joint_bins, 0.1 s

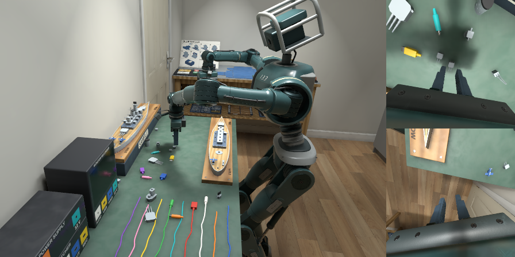R joints 111 80 -105 114 96 -94 -80, 379 -380 148, -1 0 -100, 91 41 -1, 25. L joints 101 20 -117 87 -77 67 72, 489 76 41, 0 -1 -100, 16 -99 1, 25. Torso joints 388. Base. Camera 298 1252 655, 9 -90 -42, -99 -11 3

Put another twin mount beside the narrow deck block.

128 128 128 128 128 128 128 57 128 128 128 128 128 128 128 57 128 128 128 128
